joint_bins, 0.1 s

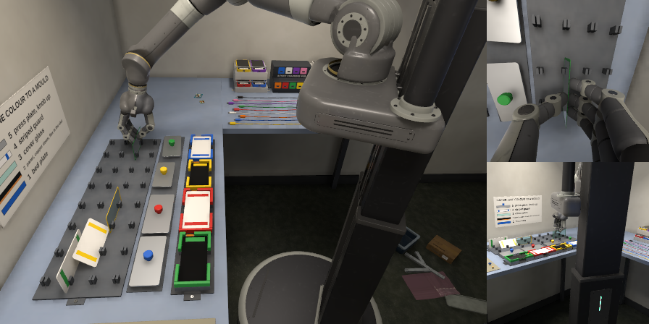R joints 25 78 32 67 -55 43 -18, 764 -62 73, 16 7 -98, 91 38 17, 0, tips 0 -11 175, 30 9 177, 0 9 178, -30 9 178. Torso joints 989. Base. Camera 82 784 712, 24 -77 -59, -95 -32 4

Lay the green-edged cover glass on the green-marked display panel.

129 126 128 131 128 126 129 0 128 128 128 128 128 128 128 128 128 128 128 128 128 128 128 128
